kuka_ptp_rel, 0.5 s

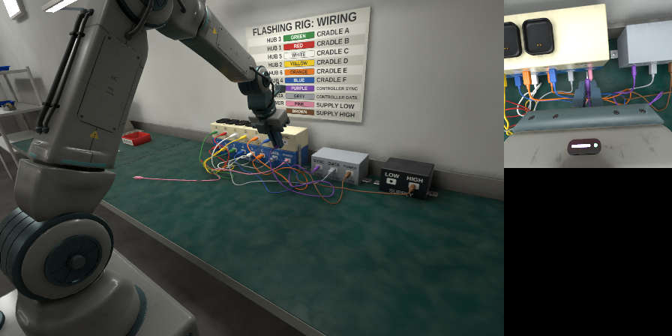R joints -5 28 1 96 -5 31 9, 675 53 109, 42 0 -91, 0 -100 0, 9. Torso joints 462. Base. Camera 22 -413 382, 68 61 -40, 64 -77 -9

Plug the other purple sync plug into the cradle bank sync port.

PTP_REL {A1 0.43, A2 1.69, A3 0.43, A4 -3.05, A5 0.21, A6 1.34, A7 -0.87}
GRIP(0.0)
